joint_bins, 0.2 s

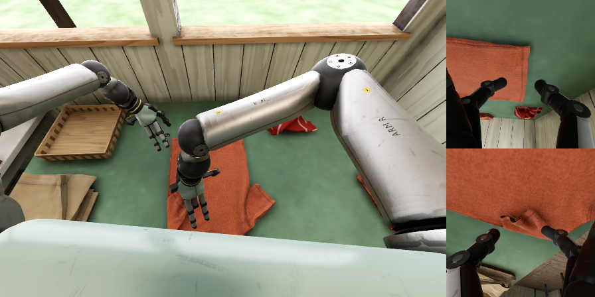R joints 90 -4 -105 112 -63 -10 -12, 299 146 101, -4 24 -97, -82 -57 -11, 60, tips 0 -40 145, 23 101 130, 0 38 146, -23 103 129. L joints 78 56 -91 82 -61 19 -53, 579 288 94, 7 -48 -87, 99 16 -1, 40, tips 0 30 145, 23 -101 131, 0 -28 147, -23 -102 130. Torso joints 769. Base. Head 5 57. Camera 124 8 681, 54 4 -84, 8 -100 0

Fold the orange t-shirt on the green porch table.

127 128 127 127 128 127 127 121 128 128 128 128 128 128 128 128 128 128 128 128 125 128 132 128 127 127 127 80 128 128 128 128 128 128 128 128 128 128 128 128 117 128 128 128 128 128
